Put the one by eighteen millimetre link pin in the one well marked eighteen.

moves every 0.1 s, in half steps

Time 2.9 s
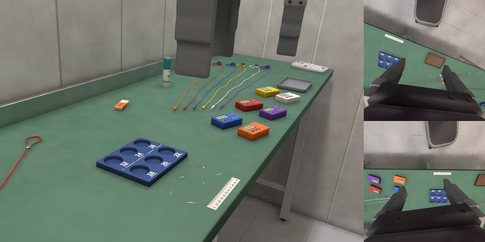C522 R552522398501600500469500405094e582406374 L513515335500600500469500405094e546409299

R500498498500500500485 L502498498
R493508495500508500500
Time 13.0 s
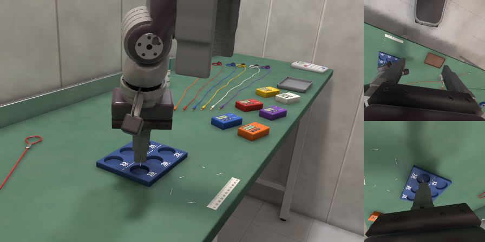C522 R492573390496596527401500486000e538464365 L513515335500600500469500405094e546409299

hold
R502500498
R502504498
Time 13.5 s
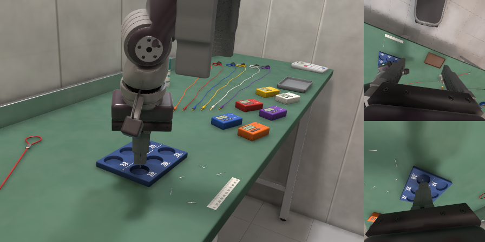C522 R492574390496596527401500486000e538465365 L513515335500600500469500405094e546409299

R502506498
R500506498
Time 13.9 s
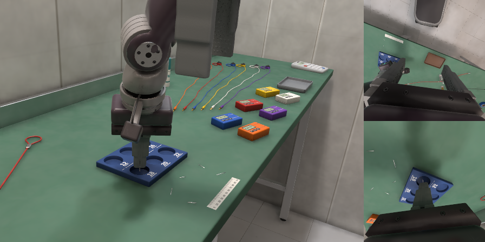C522 R492576390496596527401500486000e538467365 L513515335500600500469500405094e546409299

R502506500
R502506498
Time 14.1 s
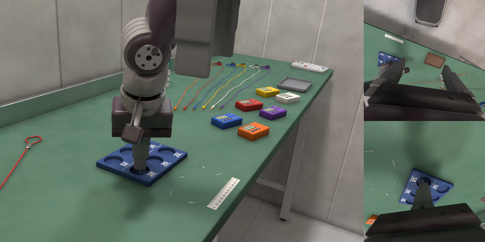C522 R492577390496596527401500486000e538468366 L513515335500600500469500405094e546409299

hold
hold
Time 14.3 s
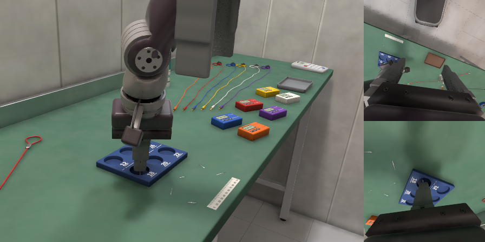C522 R492577390496596527401500486000e538469366 L513515335500600500469500405094e546409299

hold
R500498498500500500510
R500498498500500500507
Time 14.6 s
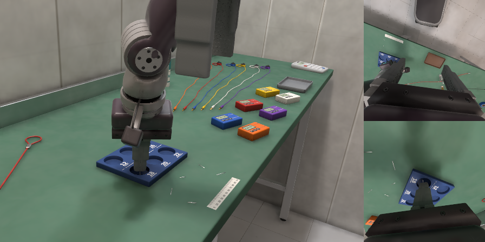C522 R492577390496596527401500486010e538469366 L513515335500600500469500405094e546409299

R502498500
hold
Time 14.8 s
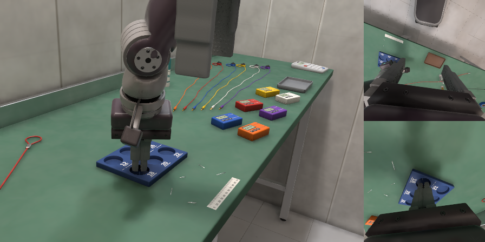C522 R492577390496596527401500486004e538469366 L513515335500600500469500405094e546409299

R502492498
R502478498
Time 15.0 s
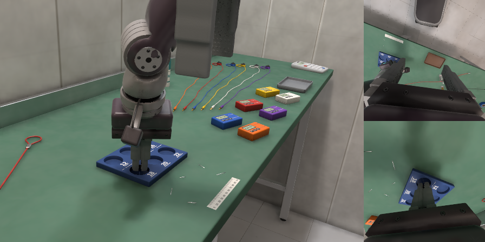C522 R492577390496596527401500486004e538468366 L513515335500600500469500405094e546409299

R504460497
R506442497
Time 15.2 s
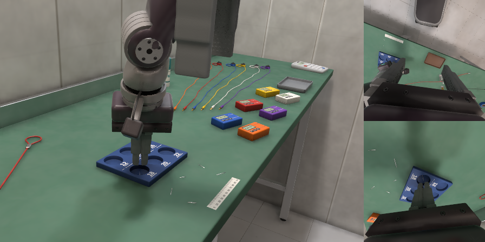C522 R492573390496596527401500486004e538464365 L513515335500600500469500405094e546409299

R511432495
R515430494
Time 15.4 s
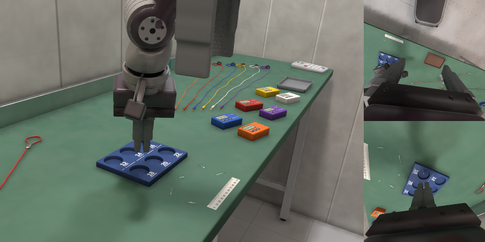C522 R492567390496596527401500486004e540457365 L513515335500600500469500405094e546409299

R519432492500500500540
R521438493500500500540
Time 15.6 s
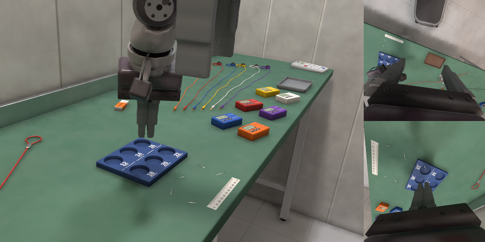C522 R494558389495596527401499486009e542450365 L513515335500600500469500405094e546409299

R519448492500502498540
R515462494500502498540
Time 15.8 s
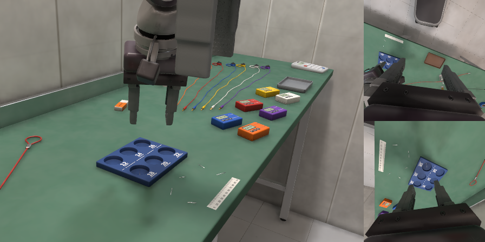C522 R497552389495596527401499486049e544444364 L513515335500600500469500405094e546409299

R510478497500500498540
R506490499500500498516
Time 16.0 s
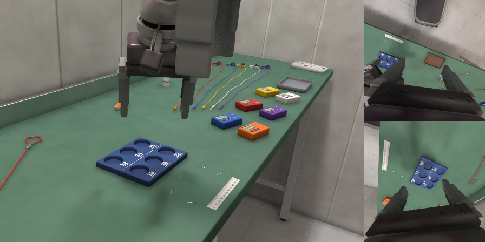C522 R498550388496596527401500486089e545442364 L513515335500600500469500405094e546409299

hold
R502498498
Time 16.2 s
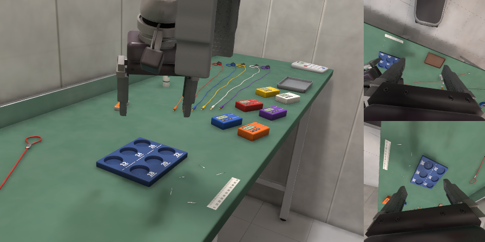C522 R498550388496596527401500486094e545442364 L513515335500600500469500405094e546409299

hold
hold
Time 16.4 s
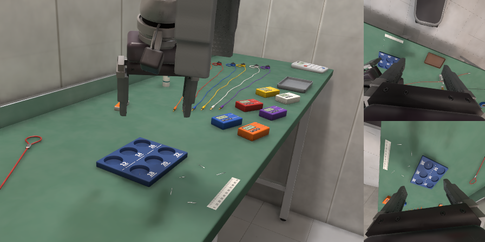C522 R498550388496596527401500486094e545442364 L513515335500600500469500405094e546409299

hold
hold
